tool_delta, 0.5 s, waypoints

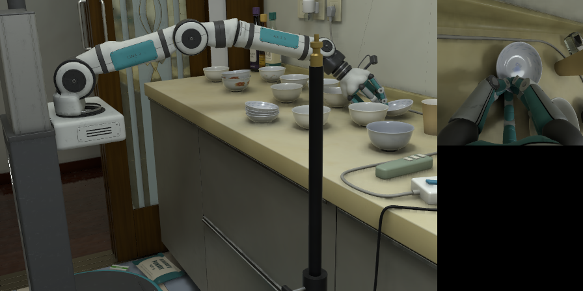R 480 405 1624, 69 67 -25, -52 23 -82, 4, tips 0 -6 145, 8 0 148, 3 9 147, -11 10 144, -15 -4 145. Base. Camera 695, -1 30 96, 100 5 0

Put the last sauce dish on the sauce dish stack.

R512489469505497497502t500515489i473506478m486476479r515485486l521506486
